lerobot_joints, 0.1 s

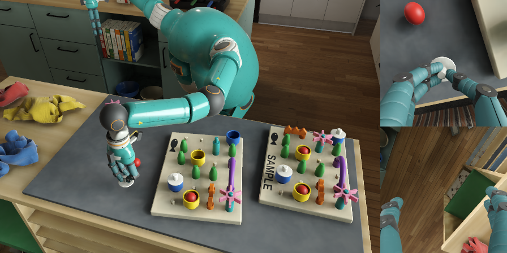R joints 141 111 -81 117 119 -111 -30, 364 -377 1057, 0 1 -100, 32 95 1, 126, tips 0 -75 146, 12 74 147, -12 74 147. L joints 104 70 -55 55 86 -103 -63, 627 425 923, 1 -3 -100, -30 95 -3, 3, tips 0 11 145, 12 -9 146, -12 -10 147. Torso joints 370. Base. Camera 820 1060 1661, -43 -63 -65, -82 57 -2
{"right_j1.pos": 141.4, "right_j2.pos": 110.6, "right_j3.pos": -81.0, "right_j4.pos": 116.6, "right_j5.pos": 118.9, "right_j6.pos": -110.6, "right_j7.pos": -30.4, "right_grip.pos": 100, "right_thumb_x.pos": 0.0, "right_thumb_y.pos": -74.9, "right_thumb_z.pos": 145.6, "right_index_x.pos": 11.5, "right_index_y.pos": 73.6, "right_index_z.pos": 146.7, "right_middle_x.pos": -11.5, "right_middle_y.pos": 73.6, "right_middle_z.pos": 146.7, "left_j1.pos": 103.9, "left_j2.pos": 70.1, "left_j3.pos": -55.3, "left_j4.pos": 55.2, "left_j5.pos": 86.2, "left_j6.pos": -102.5, "left_j7.pos": -63.2, "left_grip.pos": 3, "left_thumb_x.pos": 0.0, "left_thumb_y.pos": 10.8, "left_thumb_z.pos": 144.8, "left_index_x.pos": 11.5, "left_index_y.pos": -9.0, "left_index_z.pos": 146.2, "left_middle_x.pos": -11.5, "left_middle_y.pos": -10.2, "left_middle_z.pos": 146.7, "t1.pos": 369.7, "forward.pos": 0.0, "left.pos": 0.0, "turn_left.pos": 0.0}

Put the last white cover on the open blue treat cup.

{"right_j1.pos": 141.4, "right_j2.pos": 110.6, "right_j3.pos": -81.0, "right_j4.pos": 116.6, "right_j5.pos": 118.8, "right_j6.pos": -110.6, "right_j7.pos": -30.4, "right_grip.pos": 100, "right_thumb_x.pos": 0.0, "right_thumb_y.pos": -74.9, "right_thumb_z.pos": 145.6, "right_index_x.pos": 11.5, "right_index_y.pos": 73.6, "right_index_z.pos": 146.8, "right_middle_x.pos": -11.5, "right_middle_y.pos": 73.6, "right_middle_z.pos": 146.8, "left_j1.pos": 99.6, "left_j2.pos": 79.3, "left_j3.pos": -51.6, "left_j4.pos": 69.2, "left_j5.pos": 91.1, "left_j6.pos": -104.8, "left_j7.pos": -63.1, "left_grip.pos": 0, "left_thumb_x.pos": 0.0, "left_thumb_y.pos": -11.2, "left_thumb_z.pos": 132.8, "left_index_x.pos": 11.5, "left_index_y.pos": 8.0, "left_index_z.pos": 138.2, "left_middle_x.pos": -11.5, "left_middle_y.pos": 8.8, "left_middle_z.pos": 137.6, "t1.pos": 369.7, "forward.pos": 0.0, "left.pos": 0.0, "turn_left.pos": 0.0}
